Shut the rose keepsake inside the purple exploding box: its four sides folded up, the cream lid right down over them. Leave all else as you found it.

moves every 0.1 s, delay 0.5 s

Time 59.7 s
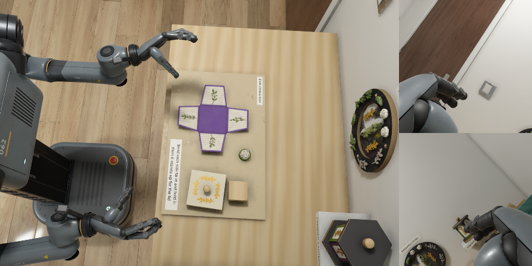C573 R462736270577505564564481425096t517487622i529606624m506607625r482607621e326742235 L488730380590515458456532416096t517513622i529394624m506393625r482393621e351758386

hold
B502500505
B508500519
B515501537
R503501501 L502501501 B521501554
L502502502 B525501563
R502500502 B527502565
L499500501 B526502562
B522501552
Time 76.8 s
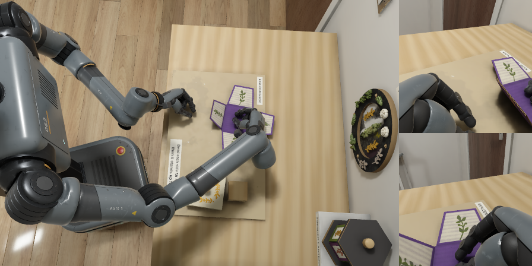C573 R534787351448577538558500581000t518537624i524556625m506544575r487540567e470732271 L491784357555575465468480407000t517464623i524444625m506456575r487460566e386759402

R462504505500499501500t498494502 L480488511504511508500
R462504506 L485490509503509506500e496491516
R463504506t499491502 L489493506502506503500
R466504505t499490502 L495496503501503502500
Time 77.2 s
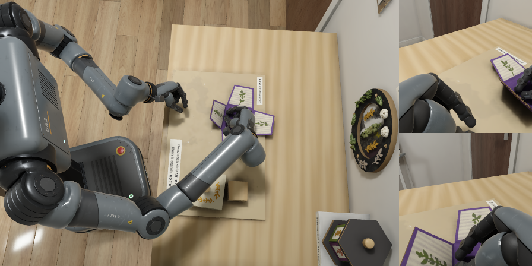C573 R526787352448577538559500581000t518539622i524556625m506544575r487540567e466736264 L485778358544581461458480411000t517464623i524444625m506456575r487460566e384757407

R471504504t500490502
R478504503t500490503
R485504502
R491501501t500490503
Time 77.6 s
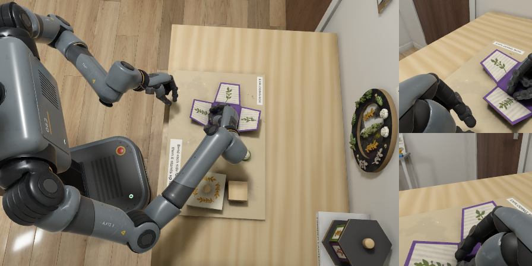C573 R512787354448577537558500581000t516541622i524556625m506544575r487540567e459742255 L476772362529587460446480418000t517464623i524444625m506456575r487460566e381754415

R496497500t500490502
R503494498t500492501 L502502500
R511491497501501500500t500498500 L506504499
R520488494502501501500t500505499 L512506497
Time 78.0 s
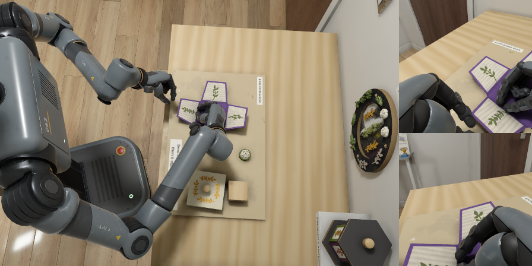C573 R501787356448577537558500581000t516538623i524556625m506544575r487540567e454744251 L475771363527588460444480419000t517464623i524444625m506456575r487460566e381753416

R528486492503501502500t500507499 L516507496
R533486492503501501500 L517509496
R534488494503501501500 L516509497
R535491494503502501500 L512507498
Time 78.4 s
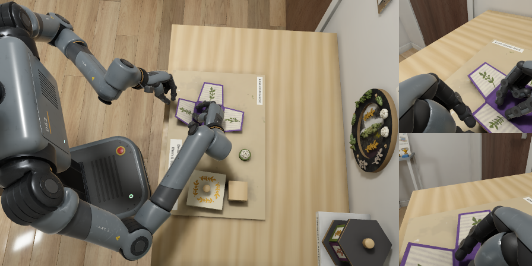C573 R501785356448577537558500582005t516529625i524556625m506544575r487540567e454744250 L475772363527588460445480419000t517464623i524444625m506456575r487460566e381753416

R535493495503502501500 L508504499
R535495494503501501500
R534497494503501501500 L501501500
R527498495502501501500
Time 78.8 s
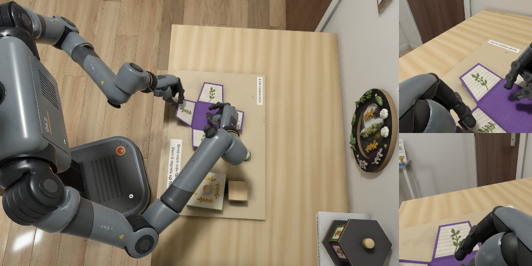C573 R513779353447574541559498581000t516535624i524556625m506544575r487540567e458741252 L482776362527588460445480419000t517464623i524444625m506456575r487460566e385754414

R518499497501501500500
R509499498
hold
R500500500500500500500
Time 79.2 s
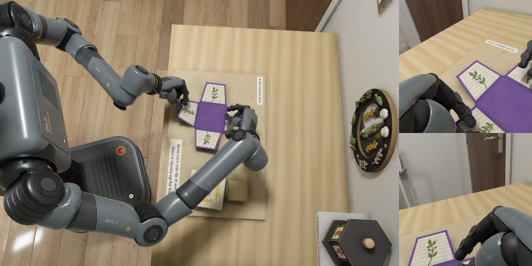C573 R526776351446571545561495579000t516535624i524556625m506544575r487540567e465737259 L485777361527588460445480419000t517464623i524444625m506456575r487460566e388754412

hold
hold
B501500499
B509500497
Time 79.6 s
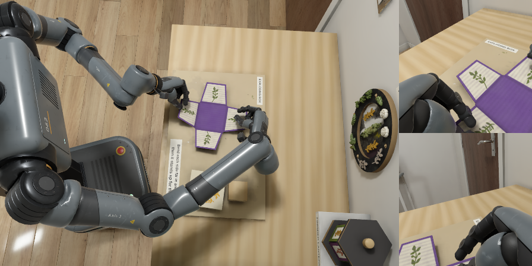C573 R535776349446570548562494578000t516535624i524556625m506544575r487540567e469733265 L485777361527588460445480419000t517464623i524444625m506456575r487460566e388754412

B522500495
B530500494
B527500497
L502501501500500500500 B514500500
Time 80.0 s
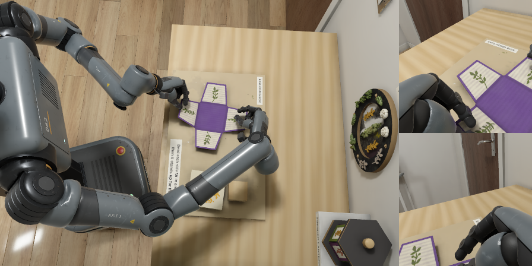C573 R535776349446570548562494579000t516535624i524556625m506544575r487540567e469733265 L485777361527588460445480419000t517464623i524444625m506456575r487460566e388754412

hold
hold
hold
hold
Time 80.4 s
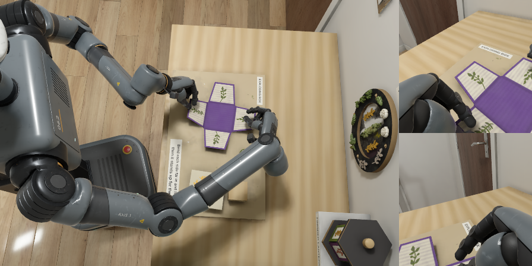C573 R542775348447570549563493577000t516535624i524556625m506544575r487540567e476733266 L493777361526587459443480420000t517464623i524444625m506456575r487460566e397754414

L505503501
hold
hold
hold
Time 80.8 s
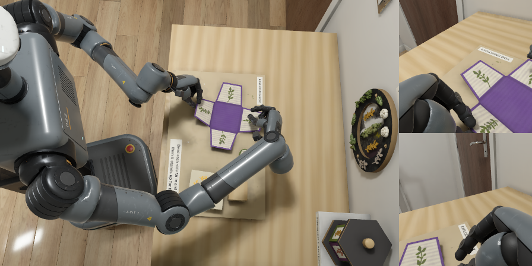C573 R546776350447570548563494578000t516535624i524556625m506544575r487540567e479733267 L496777363527587459443480420000t517464623i524444625m506456575r487460566e400754415

hold
L500496500
L500491501
L503485500503497502500
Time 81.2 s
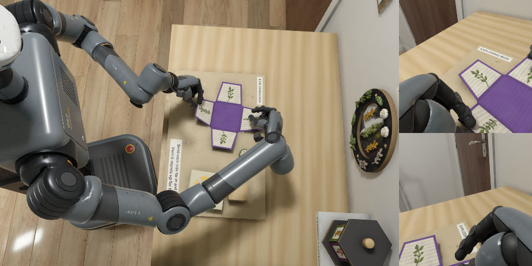C573 R547776350447569549563494577000t516535624i524556625m506544575r487540567e479733267 L497777362526588459443480420000t517464623i524444625m506456575r487460566e400754415

L507484497506493504500
L517490490509491506500
L525498485510490507500
L529505486509490506500
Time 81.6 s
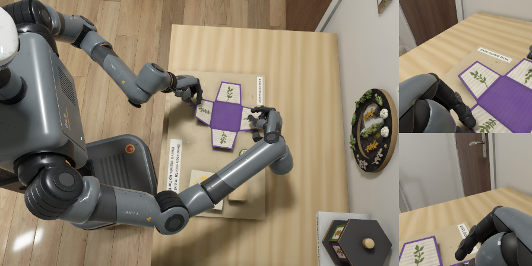C573 R546776349447570549563494577000t516535624i524556625m506544575r487540567e479733266 L496776362526587459443480420000t517464623i524444625m506456575r487460566e400754415

L528512490508492505500e535491478
L521519495505496503500
L514524498
L506525500
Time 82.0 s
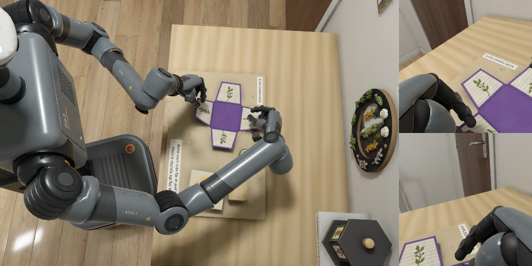C573 R546776349447570549563494577000t516535624i524556625m506544575r487540567e479733266 L501771360524593471453485413000t517464623i524444625m506456575r487460566e411755409

L502523500
L500518500
L499513500
L499507500
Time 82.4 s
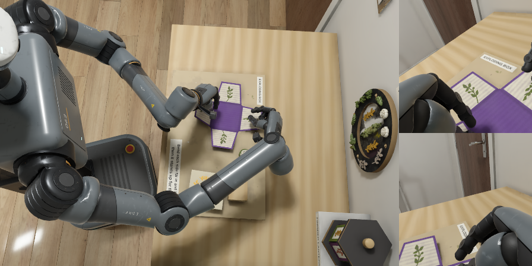C573 R546776349447570549563494577000t516535624i524556625m506544575r487540567e479732266 L512778357520596482462491408000t517464623i524444625m506456575r487460566e426752399

L499503500
L496502500i500499500
R499501501500499500500 L492502501
R498502502 L486502503
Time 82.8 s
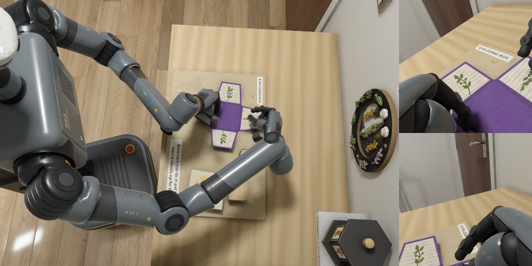C573 R546776349447570549563494577000t516535624i524556625m506544575r487540567e479732267 L513787357520596482462491408000t517464623i524444625m506456575r487460566e424753398

R498503503499498499500 L480502504i500499501e487504509
R497503502 L477502504t499500500e485504510
R497503502499498499500 L476502504i500498501e483504509
R498503502499498499500 L478502503t498500501e484504507
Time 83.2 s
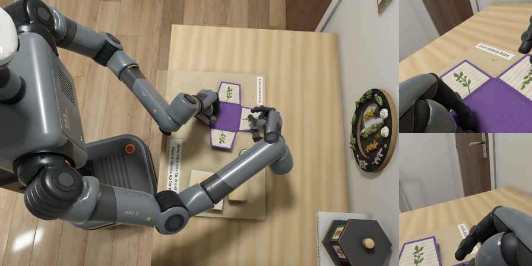C573 R546776349447570549563494577000t516535624i524556625m506544575r487540567e479732267 L512787357521596482462491408000t517464623i524444624m506456575r487460566e423753398

R498502502499498499500 L482502503e487503506
R498502502 L487502502t498501500e491502504
R499501502500499499500 L492502502
L496502501500499501500t498502500
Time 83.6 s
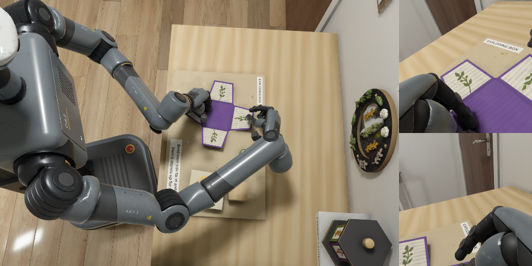C573 R545777350447570547561494579000t516535624i524556625m506544575r487540567e479733268 L504787358521596482462491408000t517464623i524444625m506456575r487460566e418755402

R500500500 Lt499502500i500498500
hold
hold
L499502500i500498501
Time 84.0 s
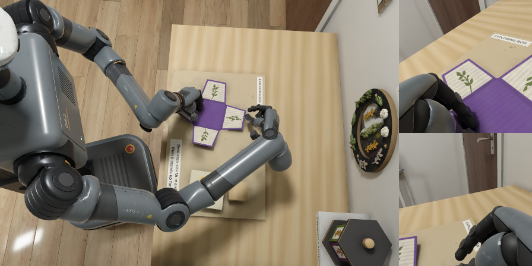C573 R544778351446572544559494581000t516535624i524556625m506544575r487540567e479732268 L498787359521596482462491408000t517463624i524444625m506456575r487460566e413756404

hold
Lt500502501
R500500501
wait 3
R499504493500503500500
R498509487500507500500
R499513488500507500500 Lt500501500
R500514496500504500500 Li500497501
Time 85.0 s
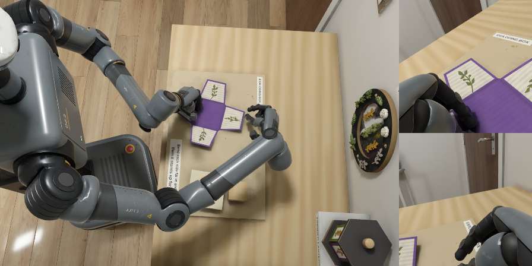C573 R544778351446572544559494581000t516535624i524556625m506544575r487540567e479733269 L497787359521596482463491408000t517464624i524443625m506456575r487460566e412756404

R500515500
R499514501 Li500498500
R497508502 Lt500500499
R494502502500501500500
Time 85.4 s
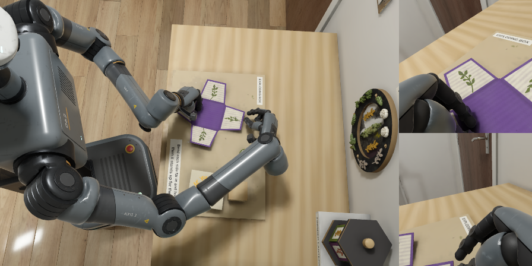C573 R544781348449572547563494577000t516535624i524556625m506544575r487540567e477735265 L497787359521596482463491408000t517464624i524443625m506456575r487460566e412756404

R492493502 Li500498501
R491485502499501500500 Lt500499500
R487478504498502500500t501500499
R482477505497503500500
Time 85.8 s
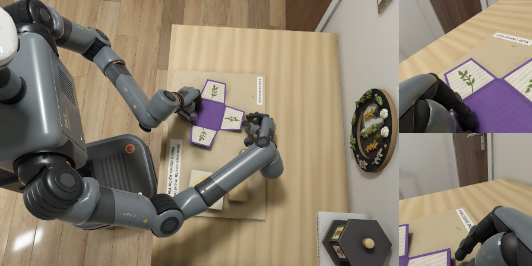C573 R543787348450572548565494576000t516535624i524556625m506544575r487540567e475737265 L497787359521596482463491408000t517465624i524443625m506456575r487460566e412756404

R477478506498503500500
R472482508498503500500t501500500
R469489509497502500500
R470495509497503500500
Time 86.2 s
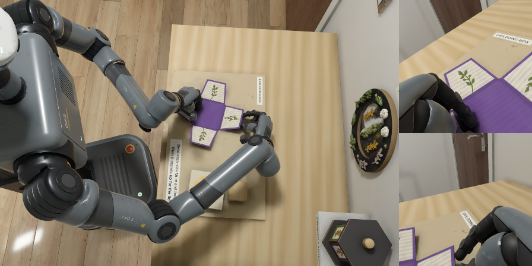C573 R540782349451573549566495575000t516536624i524556625m506544575r487540567e473738261 L497787359521596482463491408000t517465623i524443625m506456575r487460566e412756404

R473501509498503501500
R477508508498502501500e490505494
R486518505499501500500t501499501e493505498
R495526502
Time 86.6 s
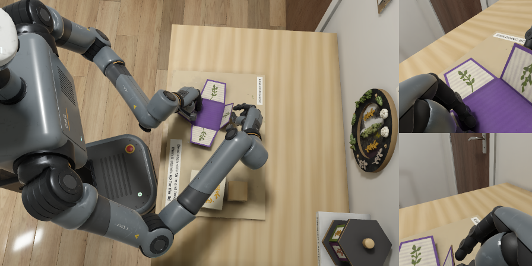C573 R530774351454575548570497571000t517536623i524556625m506544575r487540567e469740253 L497787359521596482463491408000t517464623i524443625m506456575r487460566e412756404

R502526500 Li500498500
R507519498
R504514499t499499500 L500498501
R500511500 L499492501i500499501
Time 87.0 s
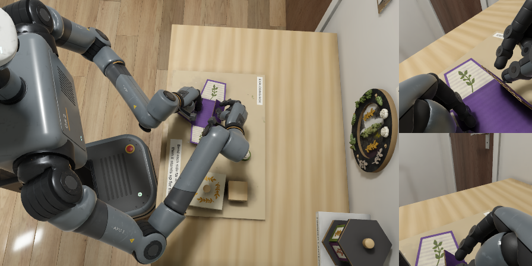C573 R520775355455576547572500569000t517537623i524556625m506544575r487540567e464743248 L497787359521596482463491408000t517464623i524443625m506456575r487460566e412756404

R498506500 L498482501498500499500
Rt498499500 L494474503496500497500i500502500
Rt497498500 L482469506493501494500e482500513
L470469508491501492500e468500519
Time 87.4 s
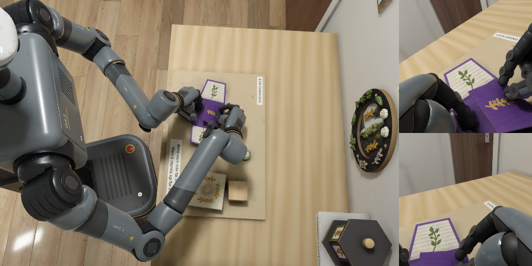C573 R520784355456576547573500569000t518537624i524556625m506544575r487540567e462745250 L497787359521596482463491408000t517464623i524443625m506456575r487460566e412756404

L459481511489500491500e449499523
Rt496497501 L454495512488500490500e433493526
L459510510488500490500e430486526
Rt496497501 L470522506489500491500e439481521
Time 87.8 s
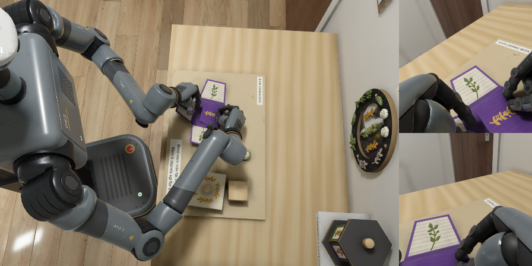C573 R520786355456576547573500569000t519537623i524556625m506544575r487540567e462745250 L495779360524595478462488408000t517464623i524443625m506456575r487460566e411756405

L488528501492501493500e461485512
L503527498494501495500e484493504
R501504499 L511516497497500497500
Rt497497500 L512503497500500498500
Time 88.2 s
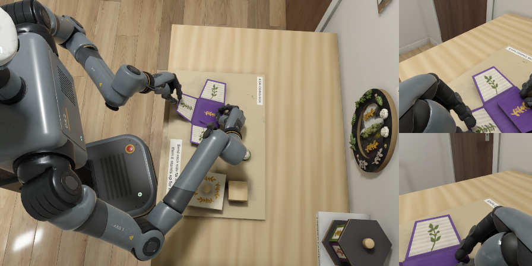C573 R520786355456576547573500569000t518537623i524556625m506544575r487540567e462745250 L480772364535587465460480411000t517464623i524443625m506456575r487460566e391755415

L513491497
L515484497501501498500
L521481495
Rt496497501 L527483493501501498500e529508493
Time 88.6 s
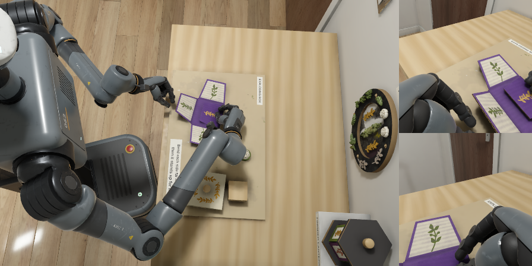C573 R519786355456576547573500569000t517536624i524556625m506544575r487540567e462745250 L474783364544577453456473414000t517464623i524443625m506456575r487460566e373749421

L529489492501501498500e531506493
L529495493501500497500e527505493
L523500494
R500503499t496496500 L517503496501500498500
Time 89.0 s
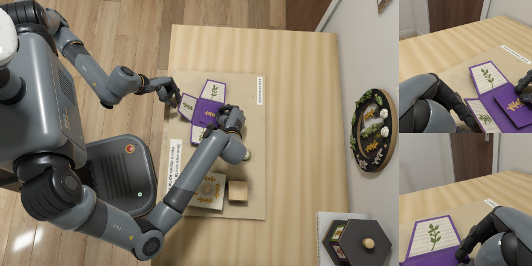C573 R520786355456576547573500569000t517536623i524556625m506544575r487540567e462745250 L480778363546576454455475414000t517464623i524443625m506456575r487460566e378752419

R505501498 L510503498
R510499497 L505502499
R514498496 L502501499i500499500
R515499496 L502501499
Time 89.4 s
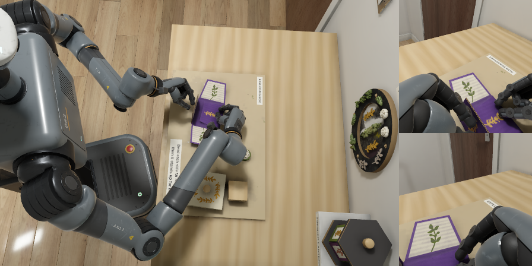C573 R520786355456576547573500569000t517536624i524556625m506544575r487540567e462745250 L491774360548575454453477414000t517464623i524444625m506456575r487460566e390755416

R513501497t499500501 L502502499500501500500
R510501498t500501501 L504502499i500499500
R506501498t503502500 L511504498
Rt503503499 L517505496500500499500
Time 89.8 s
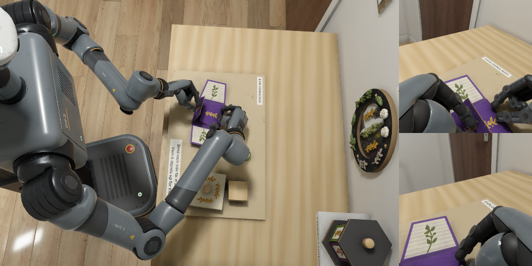C573 R522786354456577547573500569000t515534624i524556625m506544575r487540567e463744251 L496775359549575455453479414000t517464623i524444625m506456575r487460566e394756414

R500500500t503502499 L518510496i500498500
Rt502501499 L517513497
L513516499e509500498
R500499500 L510516500i500499501e507499500
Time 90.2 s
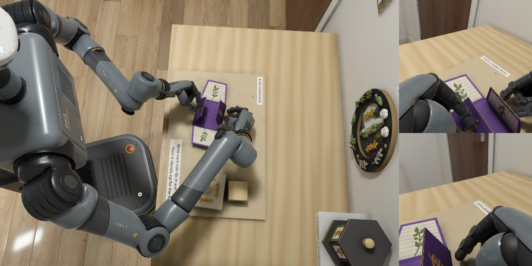C573 R527786353456577547573500569000t514534624i524556625m506544575r487540567e465743252 L498776358549575455452479415000t517464623i524444625m506456575r487460566e394756414

R504496499 L508515502
R508493498t501499501 L506513502
R507495499t500499501 L503508502
hold
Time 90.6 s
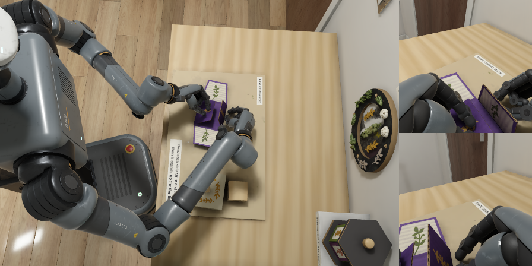C573 R528786352456577547573500569000t517537623i524556625m506544575r487540567e466743253 L505780357549574455452479415000t517464623i524443624m506456575r487460566e399756411

Rt499500500
hold
hold
R502498497499502500500
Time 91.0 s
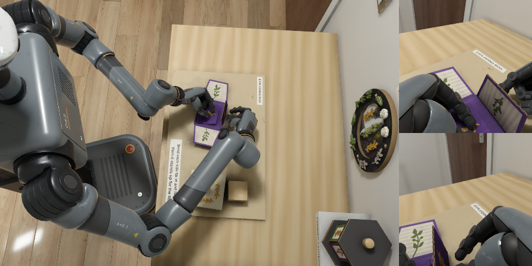C573 R529784352456576547573500569000t517536623i524556625m506544575r487540567e467742253 L508786357549574455452479415000t517464623i524443625m506456575r487460566e401756411

R504494494499505500500
R505491489498510501500
R505488484497514501500
R502488479497516501500
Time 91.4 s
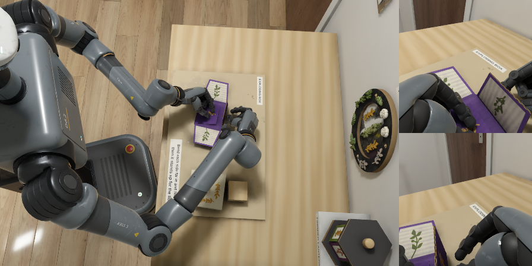C573 R530784352456577547573500569000t517536624i524556625m506544575r487540567e467742253 L508786357549574455452479415000t517464623i524443625m506456575r487460566e401756411

R496492475497517501500
R492495473498517501500
R491496473498517501500
R490497474497517501500
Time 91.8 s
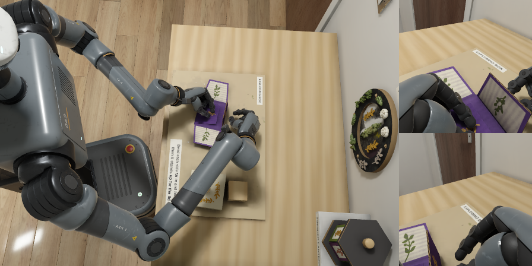C573 R532781349460577549579502561000t517536624i524556625m506544575r487540567e466742250 L508786357549574455452479415000t517464623i524444625m506456575r487460566e401756411

R489497475496517501500
R484498479497517501500
R478498484497517501500
R474499488497517501500 L496495500
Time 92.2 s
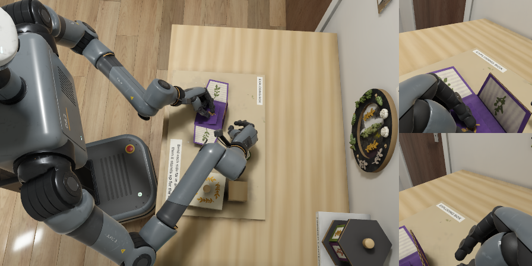C573 R530778338473579555592505538000t517536624i524556625m506544575r487540567e457744241 L508786357549574455452479415000t517464623i524443625m506456575r487460566e401756411

R473498490497517501500 L489488500i500498500
R472499490497517501500 L484482501i500499500
R472499490497517501500e468509506 L481482502
R472502493496517501500e471508509 L478485504
